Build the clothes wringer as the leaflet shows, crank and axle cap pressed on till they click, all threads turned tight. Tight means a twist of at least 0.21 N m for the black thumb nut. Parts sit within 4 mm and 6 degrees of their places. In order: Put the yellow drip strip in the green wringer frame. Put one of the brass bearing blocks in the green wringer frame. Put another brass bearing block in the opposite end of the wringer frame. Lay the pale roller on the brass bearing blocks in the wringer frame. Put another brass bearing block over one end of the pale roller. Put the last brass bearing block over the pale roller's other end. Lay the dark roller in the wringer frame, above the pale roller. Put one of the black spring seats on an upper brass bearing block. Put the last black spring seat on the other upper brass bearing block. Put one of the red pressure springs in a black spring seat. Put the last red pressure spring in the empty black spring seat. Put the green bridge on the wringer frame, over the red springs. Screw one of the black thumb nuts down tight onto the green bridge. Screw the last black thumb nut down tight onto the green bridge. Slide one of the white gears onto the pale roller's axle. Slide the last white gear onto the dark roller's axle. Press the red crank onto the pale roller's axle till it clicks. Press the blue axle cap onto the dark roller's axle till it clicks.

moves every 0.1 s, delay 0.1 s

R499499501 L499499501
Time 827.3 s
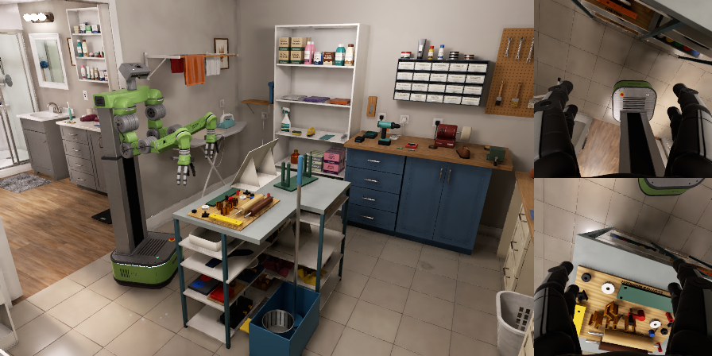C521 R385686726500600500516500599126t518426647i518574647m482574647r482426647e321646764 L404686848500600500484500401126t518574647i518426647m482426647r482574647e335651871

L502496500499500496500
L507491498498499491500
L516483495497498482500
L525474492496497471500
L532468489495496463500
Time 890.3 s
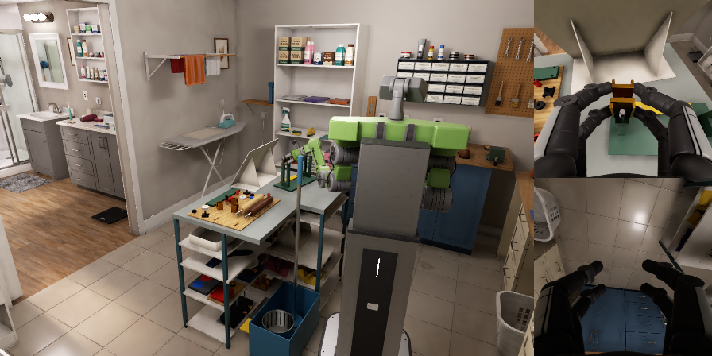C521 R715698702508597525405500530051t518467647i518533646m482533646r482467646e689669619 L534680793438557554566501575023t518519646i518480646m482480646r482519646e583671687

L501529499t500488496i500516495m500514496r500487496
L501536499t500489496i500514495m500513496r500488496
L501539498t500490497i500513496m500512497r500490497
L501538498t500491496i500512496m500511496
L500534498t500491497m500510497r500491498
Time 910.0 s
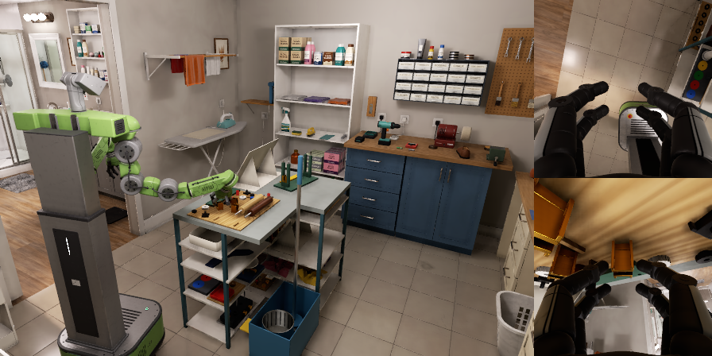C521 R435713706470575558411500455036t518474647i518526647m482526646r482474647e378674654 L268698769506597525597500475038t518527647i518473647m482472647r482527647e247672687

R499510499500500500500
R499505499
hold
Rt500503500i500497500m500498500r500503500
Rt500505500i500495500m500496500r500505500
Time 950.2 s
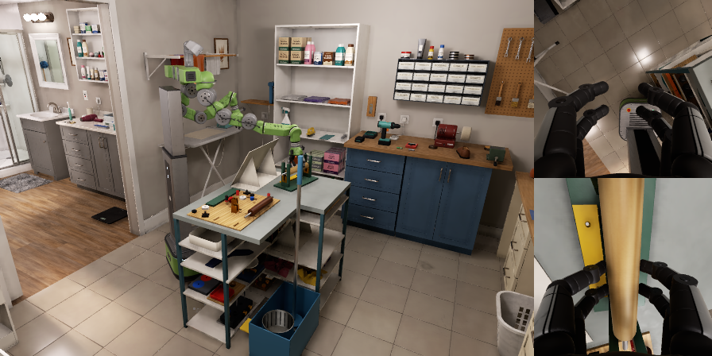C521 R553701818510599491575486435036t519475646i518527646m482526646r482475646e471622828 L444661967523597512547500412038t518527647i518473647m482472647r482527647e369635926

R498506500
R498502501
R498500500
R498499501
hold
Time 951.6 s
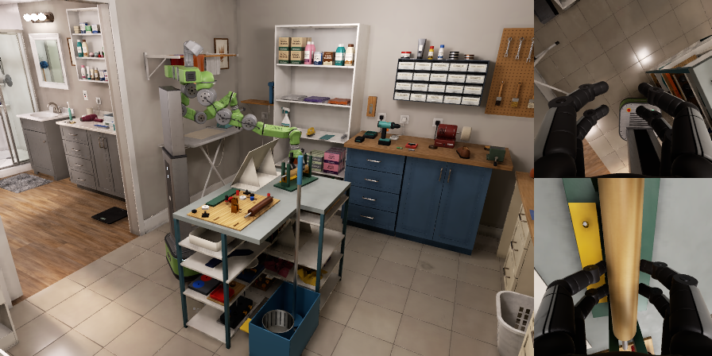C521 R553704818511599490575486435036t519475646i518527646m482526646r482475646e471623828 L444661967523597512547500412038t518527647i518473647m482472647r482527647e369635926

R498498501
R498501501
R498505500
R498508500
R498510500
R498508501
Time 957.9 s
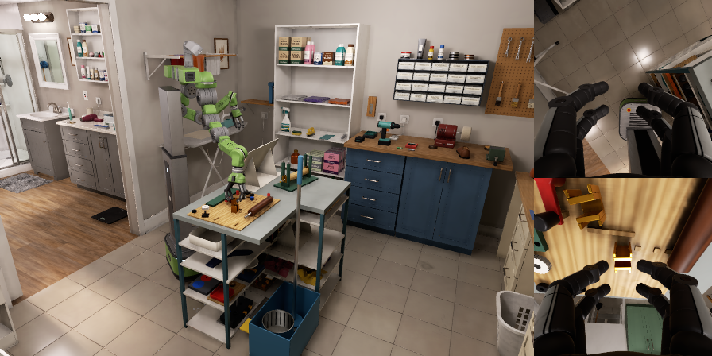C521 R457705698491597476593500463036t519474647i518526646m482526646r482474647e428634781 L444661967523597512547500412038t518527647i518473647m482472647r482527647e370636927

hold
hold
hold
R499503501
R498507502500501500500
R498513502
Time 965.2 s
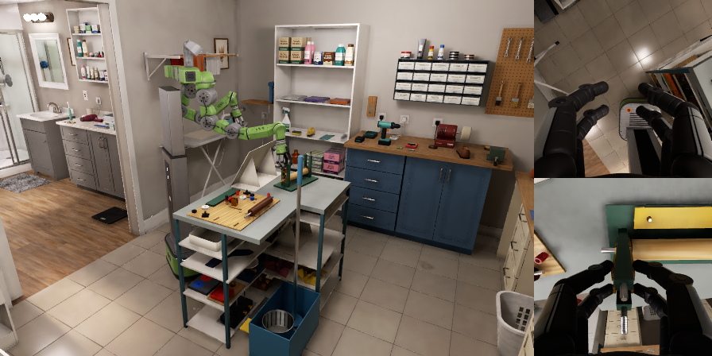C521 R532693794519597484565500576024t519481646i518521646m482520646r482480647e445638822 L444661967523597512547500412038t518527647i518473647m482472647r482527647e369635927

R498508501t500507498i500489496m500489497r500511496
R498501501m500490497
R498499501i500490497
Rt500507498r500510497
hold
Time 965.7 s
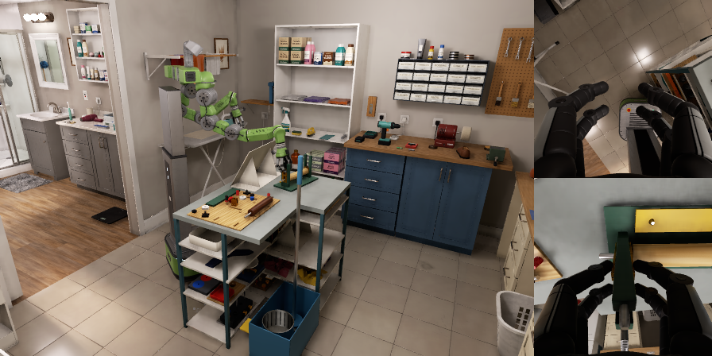C521 R532695794519597484565500576025t519480647i518521646m482520646r482480647e444639822 L444661967523597512547500412038t518527647i518473647m482472647r482527647e369635927

Rt500505498i500493497m500493498r500508497
Rt500502499i500497499m500498499r500503499
Rt500499500i500501500m500501500r500499500
Rt500499500i500501500m500501500r500499500
Rt500498500i500502500m500502500r500498500
Rt500498500i500502500m500502500r500498500
R499499500t500494500i500505500m500505500r500495500
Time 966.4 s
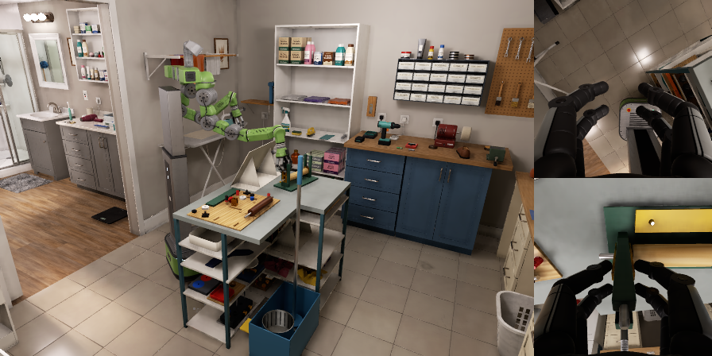C521 R532695795519597484564500576029t519478647i518523646m482523646r482478647e444639822 L444661967523597512547500412038t518527647i518473647m482472647r482527647e369635927

Ri500504500
hold
hold
hold
R498493500
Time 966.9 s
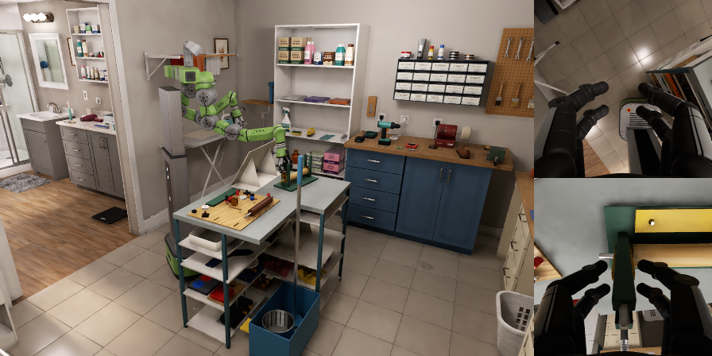C521 R532695794519597484564500576039t519472647i518527646m482527646r482473647e444639822 L444661967523597512547500412038t518527647i518473647m482472647r482527647e369635927

R498484500
R499467501
R499453501
R497443499
R494443496500499500500t500502500i500498500m500498500r500502500
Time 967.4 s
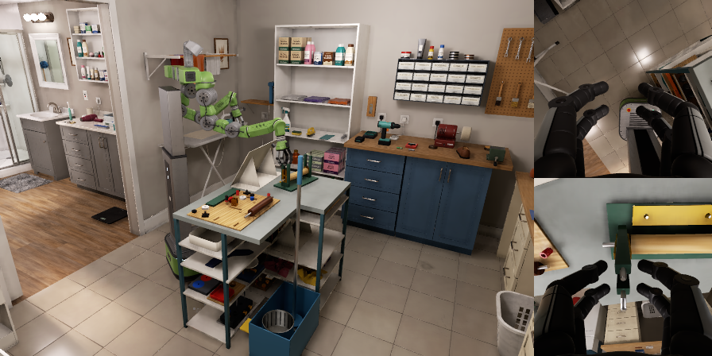C521 R532680795520597484564499577039t519472647i518527646m482527646r482473647e445635822 L444661967523597512547500412038t518527647i518473647m482472647r482527647e369635927

R485460486501497501500t500504499i500496499m500496499r500505498
R474481475502496503500t500502500i500499500m500498500r500501500
R463504463502494504500
R458517457502493504500i500500501
R455524455503492504500
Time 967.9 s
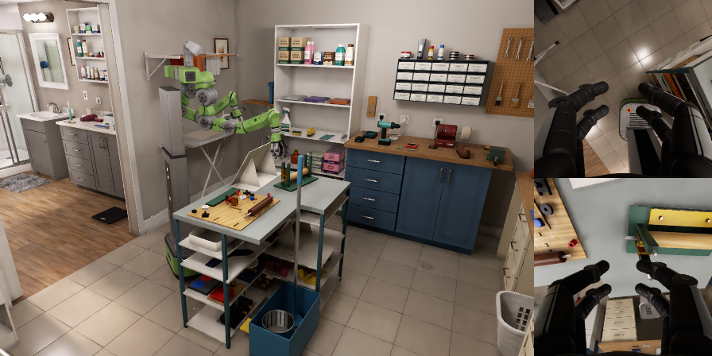C521 R518671780517598488558500582035t519475647i518526646m482525646r482475647e439631816 L444661967523597512547500412038t518527647i518473647m482472647r482527647e369635927

R455523454502492504500
R454524455502492504500
R454524455502492504500
R455523455501492504500
R455523455501492504500
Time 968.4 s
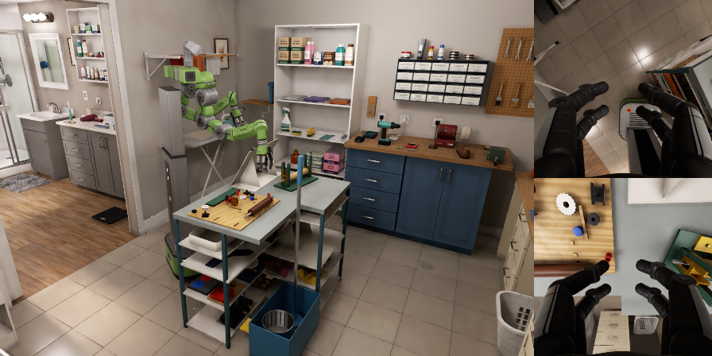C521 R495683757512599495545499589035t519475647i518525647m482525646r482474647e430636808 L444661967523597512547500412038t518527647i518473647m482472647r482527647e370635927

R455523455501492504500
R455523455501492504500
R455524455501492505500
R455523455501492505500
R457522456500492504500
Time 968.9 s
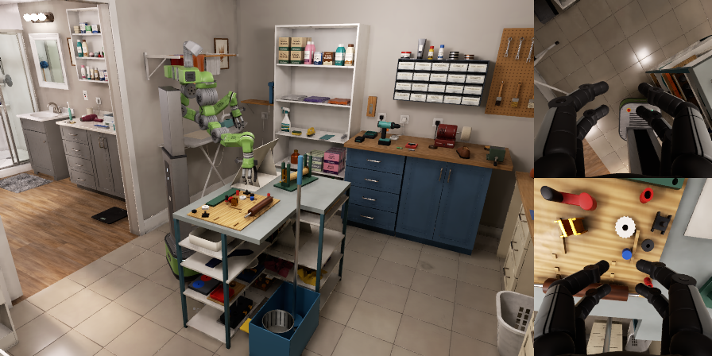C521 R475695735505600499533499595035t519475647i518525647m482525646r482474647e426639800 L444661967523597512547500412038t518527647i518473647m482472647r482527647e370635927

R460521460500493504500
R468516470499495503500e496504481 Le500499500
R479509481499496502500e497504488 Le500498500
R490503491
hold
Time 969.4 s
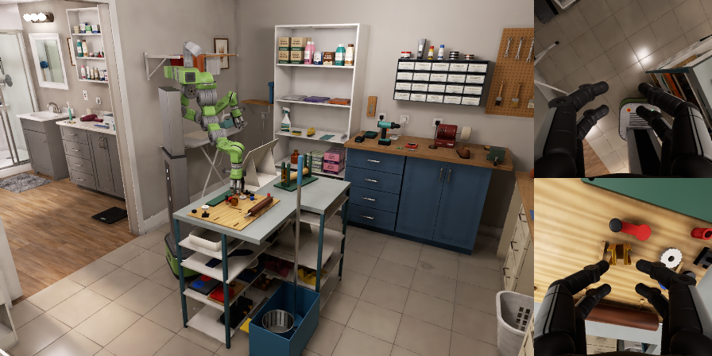C521 R459703719501600501523499597035t519475647i518525647m482525646r482474647e424640788 L444661967523597512547500412038t518527647i518473647m482472647r482527647e369635927

hold
hold
R500504500
R500509500500500501500
R500516500
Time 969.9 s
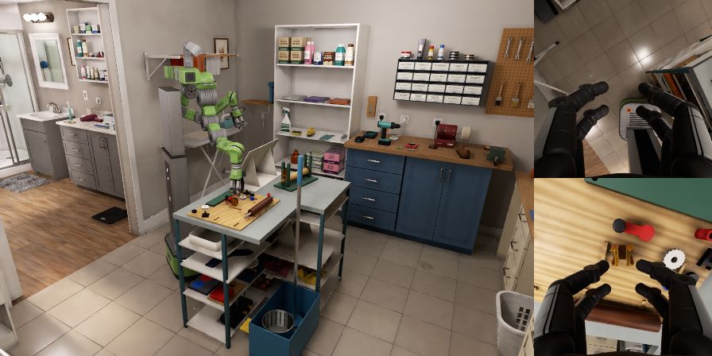C521 R459705719500600500523500597035t519475647i518525647m482525646r482474647e424640788 L444661967523597512547500412038t518527647i518473647m482472647r482527647e369635927

R500520500
R499521500499501500500
R499517501
R499510501
R499505501
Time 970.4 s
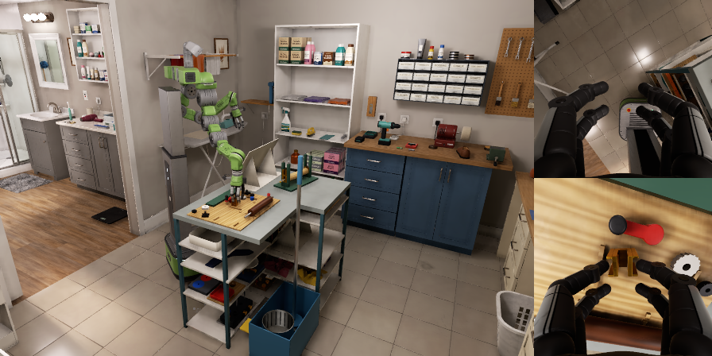C521 R459715719499600500523500597035t519475647i518525647m482525646r482474647e425643787 L444661967523597512547500412038t518527647i518473647m482472647r482527647e369635927

hold
Rt500503500i500497500m500498500r500503500
R499499500t500505500i500495500m500496500r500506500
Rt500505500i500495500m500496500
Rt500505500i500495500m500496500r500506500
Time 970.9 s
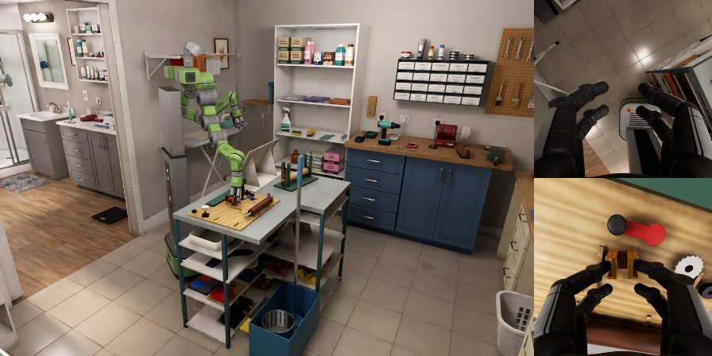C521 R459715719499600499523501597026t519479647i518521647m482522646r482479647e425643787 L444661967523597512547500412038t518527647i518473647m482472647r482527647e369635927

Rt500505500i500495500m500496500r500506500
Rt500501500i500499500m500496500r500506500
Rm500496500r500506499
Rm500496500r500506499
Rm500496500r500505500
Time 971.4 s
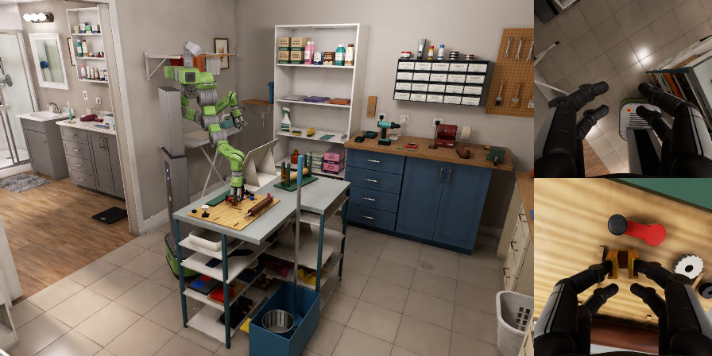C521 R459715719499600499523501597024t519480647i518520647m482517646r482486646e425643787 L444661967523597512547500412038t518527647i518473647m482472647r482527647e369635927

Rm500496500r500504500
Rm500496500r500504500
Rm500496500r500505500
Rm500495500
Rm500495500r500504500
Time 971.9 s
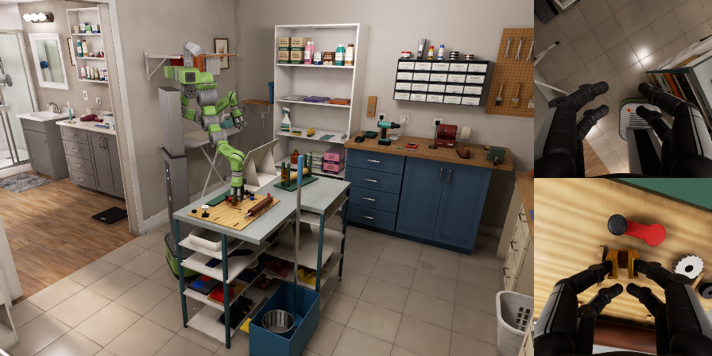C521 R459715719499600500523501597024t519480647i518520647m482511646r482493647e425643787 L444661967523597512547500412038t518527647i518473647m482472647r482527647e369635927

Rm500495500
Rm500495500
Rt500505498i500492497m500494497r500506497
Rt500513495i500481493m500484491r500517491
Rt500520492i500471487m500475485r500527484
Rt500521491i500470486m500474484r500528483
Rm500474484
R499497501r500527483
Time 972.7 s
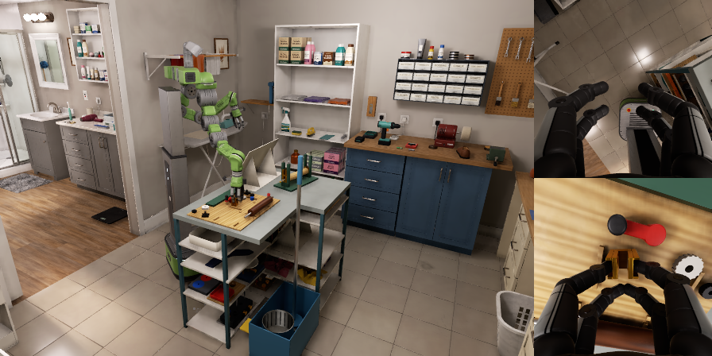C521 R459715719499600500523501597020t519482646i518518646m482506646r482496646e425643787 L444661967523597512547500412038t518527647i518473647m482472647r482527647e369635927

R499494500
R499488500
R499482500
R499477501500503500500
R500475501500508500500
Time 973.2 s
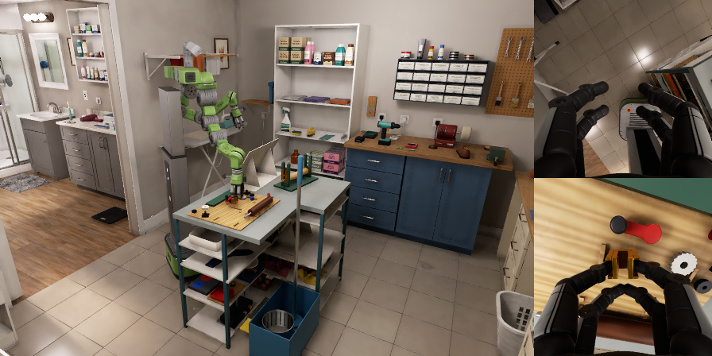C521 R459709719500600499525501597020t519482646i518518646m482506646r482496646e424641788 L444661967523597512547500412038t518527647i518473647m482472647r482527647e369635927

R502481500500517500500
R504488500500525500500
R505495500500532500500
R505497499500537500500
R505498499500538500500
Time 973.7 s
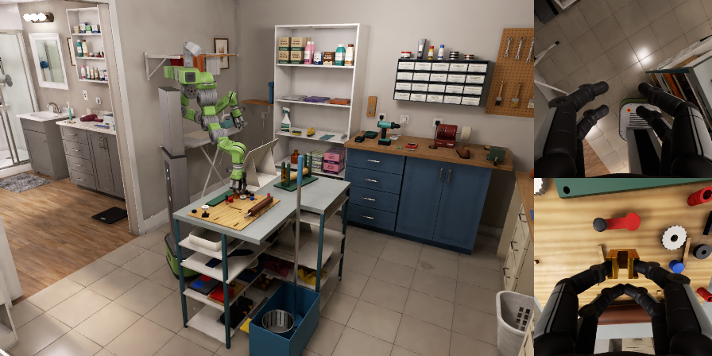C521 R461704718499600499566501575020t519482646i518518646m482506646r482496646e426638787 L444661967523597512547500412038t518527647i518473647m482472647r482527647e369635927

R506499499500537500500
R504503501500532500500
R503506500500525499500
R501507500500515499500
R500506500500507500500
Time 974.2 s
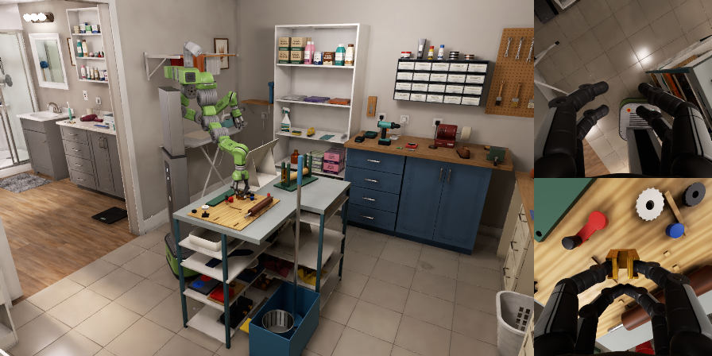C521 R464706718499600500594501534020t519482646i518518646m482506646r482496646e427636785 L444661967523597512547500412038t518527647i518473647m482472647r482527647e369635927

R499503501
hold
hold
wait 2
R498503500
R498508500500500499500
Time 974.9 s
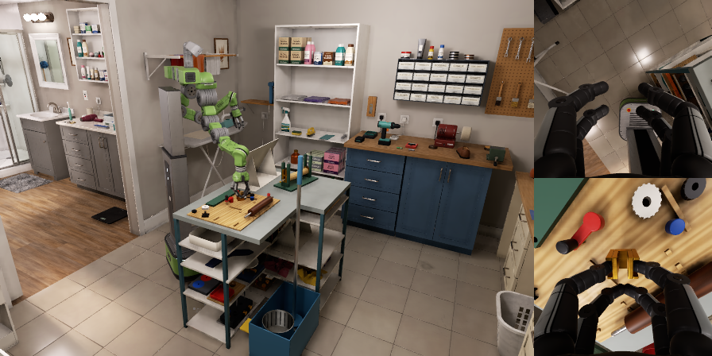C521 R464708718499600500594501533020t519482646i518518646m482506646r482496646e427636785 L444661967523597512547500412038t518527647i518473647m482472647r482527647e369635927

R498514500501500499500
R499516500
R499512500
R499507501
hold
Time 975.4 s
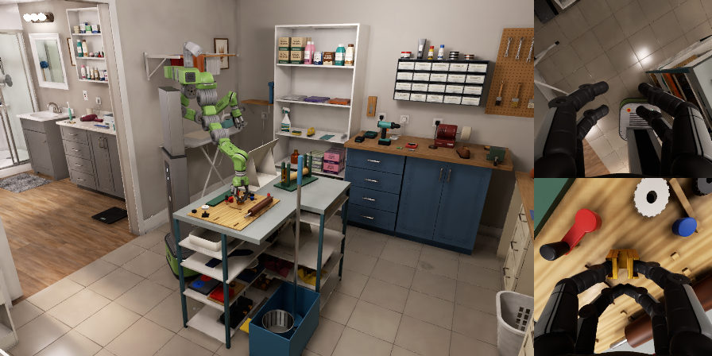C521 R464715718500600501594500533020t519482646i518518646m482506646r482496646e428638784 L444661967523597512547500412038t518527647i518473647m482472647r482527647e369635927

Rt500516494i500478491m500480489r500521488
R498499501t500505498i500492498m500493497r500508497
Rt500499500i500501500m500501500r500499500
Rt500499500m500501500r500499500
Rt500498500i500501500m500501500r500498500
Rt500498500i500502500m500502500r500498500
Rt500494500i500505500m500507500r500493500
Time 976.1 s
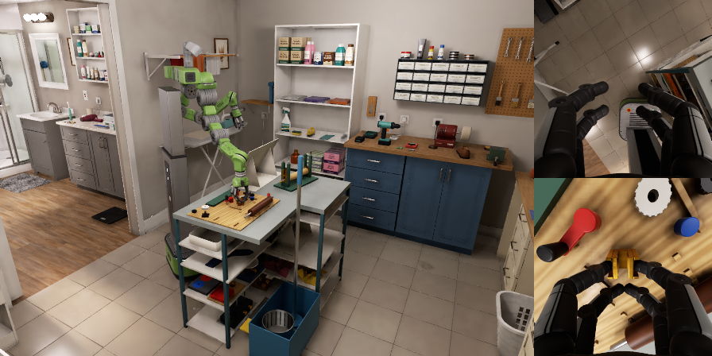C521 R464715718500600501594500533025t519480647i518521647m482509646r482494647e428638784 L444661967523597512547500412038t518527647i518473647m482472647r482527647e369635927

Rt500492500i500509500m500515500r500484500
Rt500494500i500506500m500514500r500483500
Rt500499500i500502500m500510500r500487500
Rt500502500i500498500m500505500
R499494501
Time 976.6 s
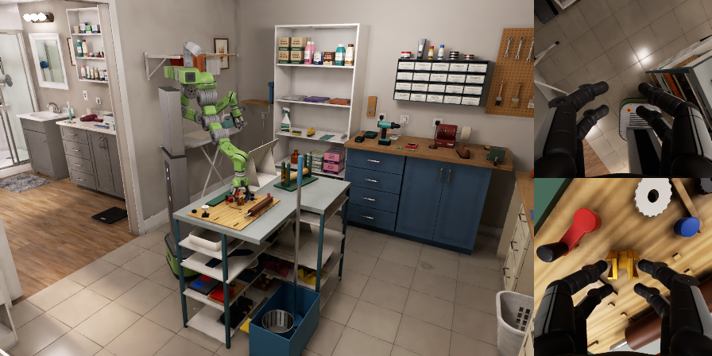C521 R464715718500600501594500533038t519473647i518527647m482524646r482476647e428638784 L444661967523597512547500412038t518527647i518473647m482472647r482527647e369635927

R499488501
R499480501499503499500
R498475502499509499500m500501500r500499500
R498475503497519499500
R498480504495529500500
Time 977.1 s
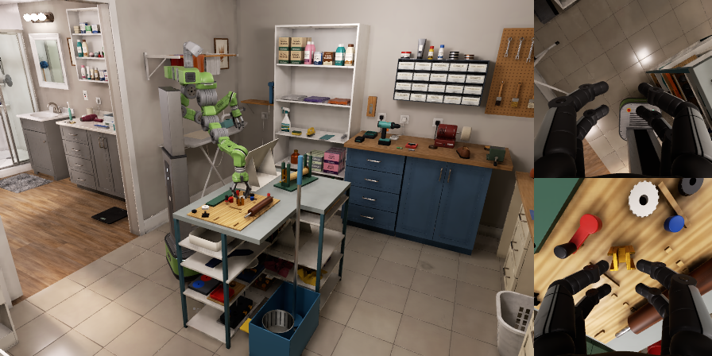C521 R464706718501600498598500520035t519474647i518526647m482526646r482474647e426636787 L444661967523597512547500412038t518527647i518473647m482472647r482527647e369635927

R499489505494537500500
R499495505494540501500
R499499505494541502500
R499500505494541503500
R499502505494541503500
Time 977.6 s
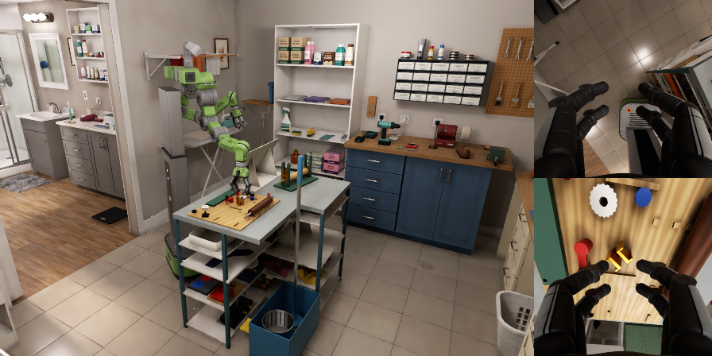C521 R463703720493599488588501452035t519474647i518526647m482526646r482474647e426636793 L444661967523597512547500412038t518527647i518473647m482472647r482527647e369635927

R499502505494541504500
R499501504495540505500
R499501504496537505500
R499501503498528504500
R499500502499519502500
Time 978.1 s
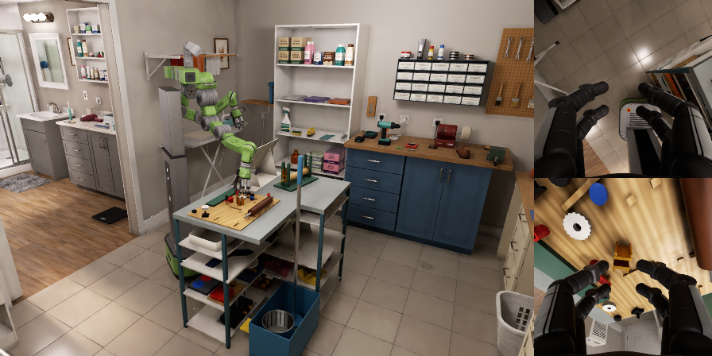C521 R463704722479597489544500410035t519474647i518526647m482526646r482474647e431632791 L444661967523597512547500412038t518527647i518473647m482472647r482527647e369635927

R498499501499509501500
R498499501
hold
hold
R499503500e502494497
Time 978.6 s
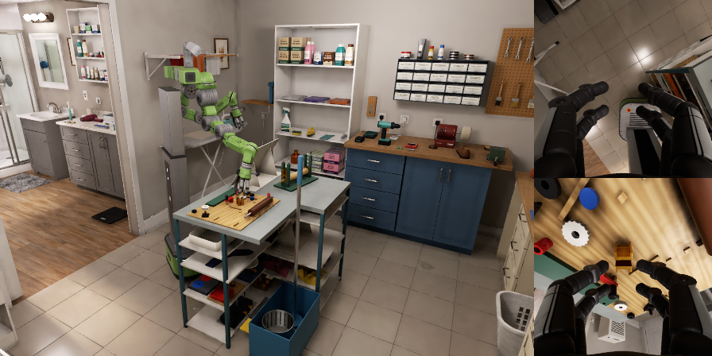C521 R463704723476597491533500406035t519474647i518526647m482526646r482474647e433631790 L444661967523597512547500412038t518527647i518473647m482472647r482527647e369635927

R499508500500501500500
R499515500
R499521501
R499519500
R498516501
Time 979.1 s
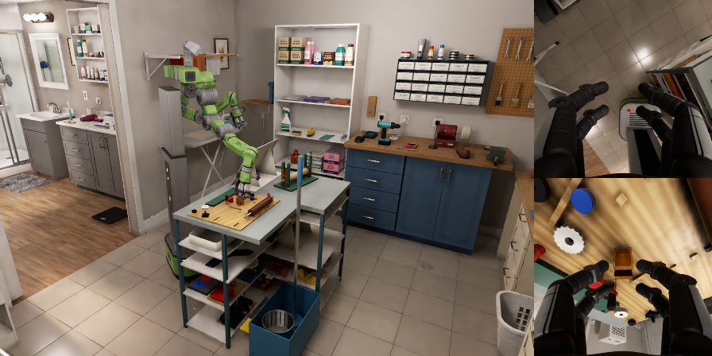C521 R463712723475597492532500405035t519474647i518526647m482526646r482474647e434631788 L444661967523597512547500412038t518527647i518473647m482472647r482527647e369635927

R499509500
R499505501
R499501500
hold
hold
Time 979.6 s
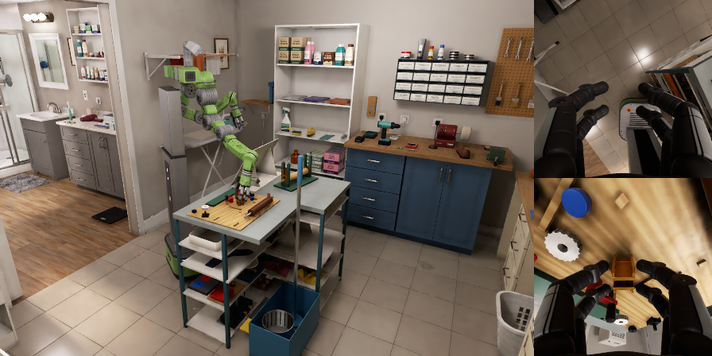C521 R463715722476597491532500405035t519474647i518526647m482526646r482474647e434632787 L444661967523597512547500412038t518527647i518473647m482472647r482527647e369635927

Rt500503500i500497500m500498500r500503500
Rt500505500i500494500m500495500r500505500
Rt500505500r500505500
Rt500505500i500494500m500495500r500505500
Rt500501500i500499500m500495500r500505500
Rt500504499i500494498m500496499r500505499
Rt500512495i500482493m500485494r500516494
Rt500519492i500472488m500474489r500526489
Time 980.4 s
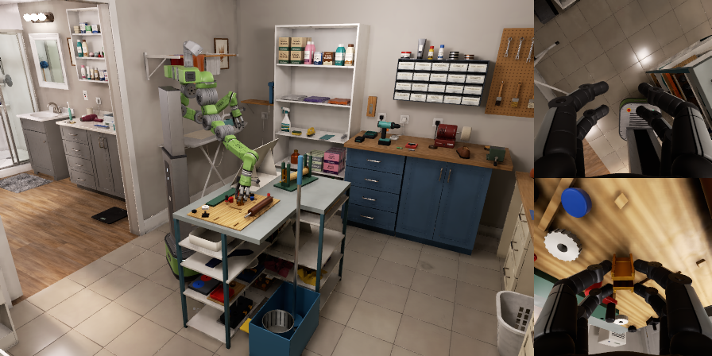C521 R463715722476597491532500405026t519479647i518521647m482521647r482479647e434632787 L444661967523597512547500412038t518527647i518473647m482472647r482527647e369635927

Rt500521490i500469485m500471486r500529486
R499497501t500520491i500470486m500472487
R499495501
R499489500
R498483500
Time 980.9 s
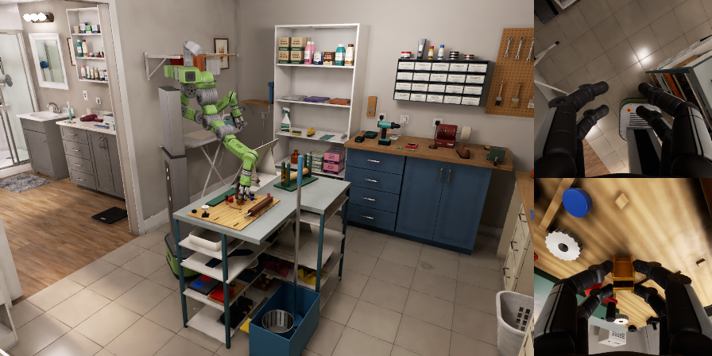C521 R463714723475597491533500405023t519481646i518520646m482520646r482481646e434632788 L444661967523597512547500412038t518527647i518473647m482472647r482527647e369635927

R499478500
R499476501
R499480501
R499486500
R498493500
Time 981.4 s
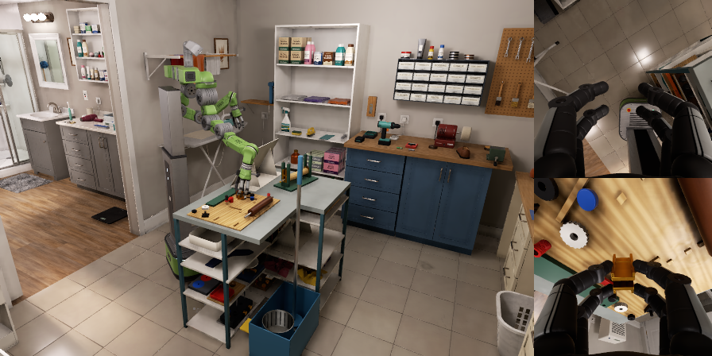C521 R463705723476597491533500405023t519481646i518520646m482520646r482481646e433629789 L444661967523597512547500412038t518527647i518473647m482472647r482527647e369635927

hold
hold
hold
R499498501 B501499500
B508498504
B519497510
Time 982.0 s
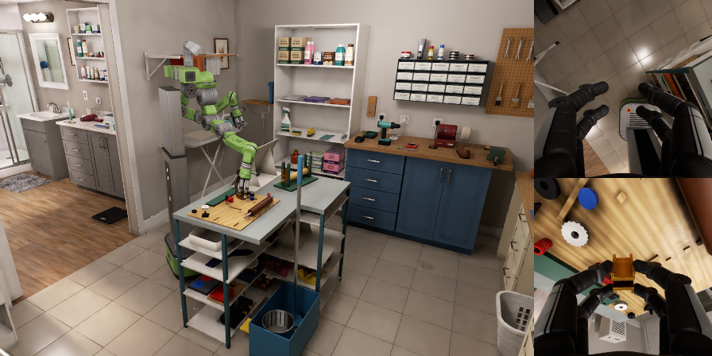C521 R463704722476597491532500405023t519481646i518520646m482520646r482481646e434628789 L444661967523597512547500412038t518527647i518473647m482472647r482527647e370635927

B528497515
B527497514
B517498509
hold
hold
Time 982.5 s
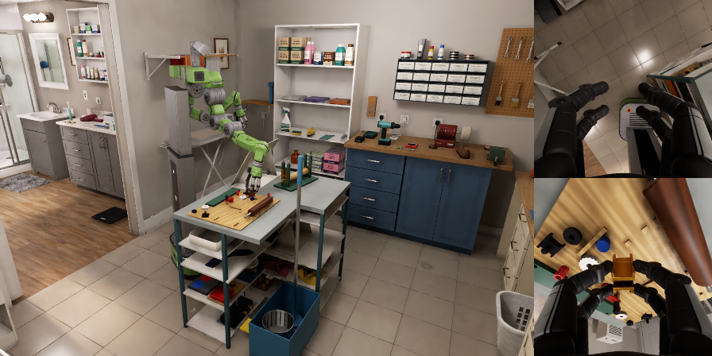C521 R481705732475596490536500407023t519481646i518520646m482520646r482481646e447629796 L453662976521597513551500414038t518527647i518473647m482472647r482527647e377635931

hold
hold
hold
hold
hold
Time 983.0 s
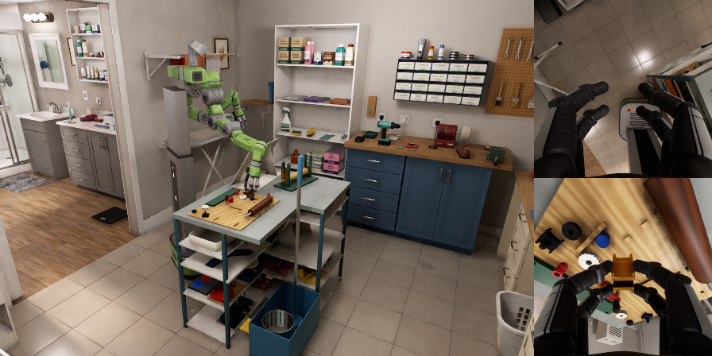C521 R477704730476597491536500407023t519481646i518520646m482520646r482481646e446628796 L448660973523596514551500414038t518527647i518473647m482472647r482527647e377635931

hold
hold
hold
R502494505500497500500
R510489514500493500500
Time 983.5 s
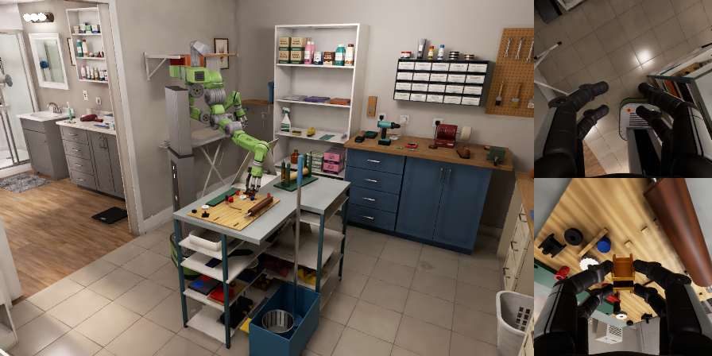C521 R478704730476597491536500407023t519481646i518520646m482520646r482481646e446628796 L450661974522597513551500414038t518527647i518473647m482472647r482527647e377635931

R521481527500487500500
R529474537500482500500
R535469543500478500500
R535467545500476500500
R535467544501476500500
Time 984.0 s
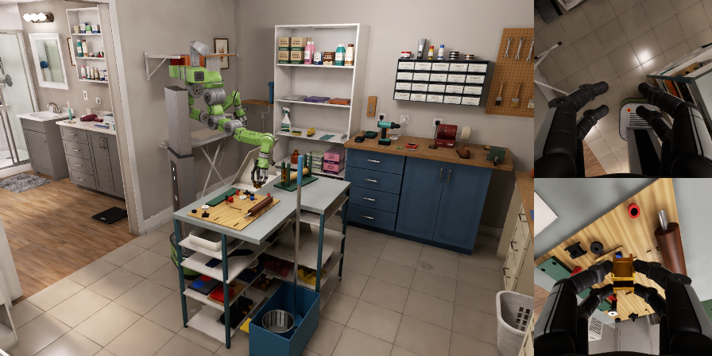C521 R492693747480596483562499421023t519481646i518520646m482520646r482481646e446627809 L450661974522597513551500414038t518527647i518473647m482472647r482527647e377635931

R535467544501476500500
R536467544501477500500
R537467545501476500500
R537467545500476500500
R537467546500476500500 L499500501
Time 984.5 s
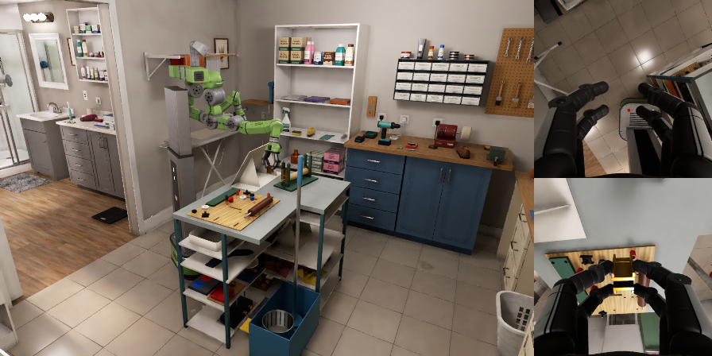C521 R511677769488597477589500454023t519481646i518520646m482520646r482481646e450622820 L450661974522597513551500414038t518527647i518473647m482472647r482527647e377635931

R536466545501477500500
R535467544501477500500
R536472545501476500500e518490514
R537478546500475500500e519493515
R539485548500474499500
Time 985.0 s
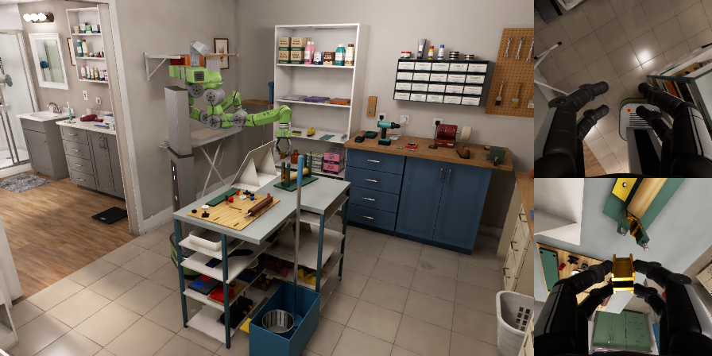C521 R528663790497597474600500491023t519481646i518520646m482520646r482481646e457616826 L450661974522597513551500414038t518527647i518473647m482472647r482527647e377635931

R539491549501474499500
R540496550501473500500
R540497550500473500500
R540497550500473499500
R540497549501473499500
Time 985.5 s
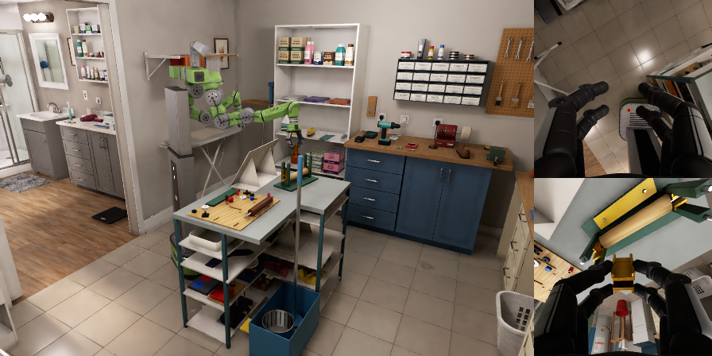C521 R550659816509597476593501537023t519481646i518520646m482520646r482481646e469613834 L450661974522597513551500414038t518527647i518473647m482472647r482527647e377635931

R539497548501474499500
R536497544500476499500
R527497533500482498500
R516497521501488498500
R506498510501494499500
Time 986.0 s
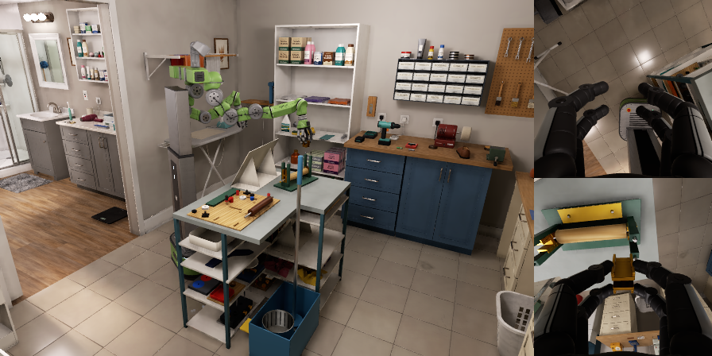C521 R570658839518597482569501572023t519481646i518520646m482520646r482481646e481608843 L450661974522597513551500414038t518527647i518473647m482472647r482527647e377635931

hold
hold
hold
R500504499
R502512500
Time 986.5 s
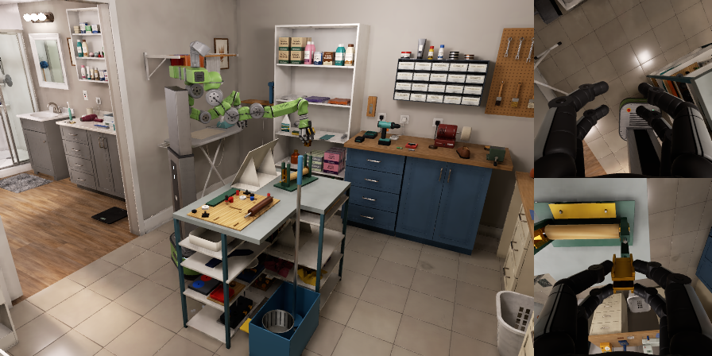C521 R572658841520597484565500576023t519481646i518520646m482520646r482481646e483607844 L450661974522597513551500414038t518527647i518473647m482472647r482527647e377635931

R502524500500501499500
R501532500
R500531499e500509500
R499523499
R498514500
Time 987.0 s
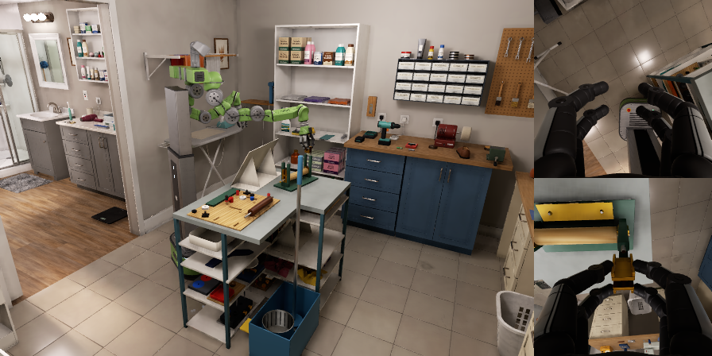C521 R573672841520597483566499575023t519481646i518520646m482520646r482481646e483612844 L450661974522597513551500414038t518527647i518473647m482472647r482527647e377635930

R497509501
R498503501
R498503500
hold
hold
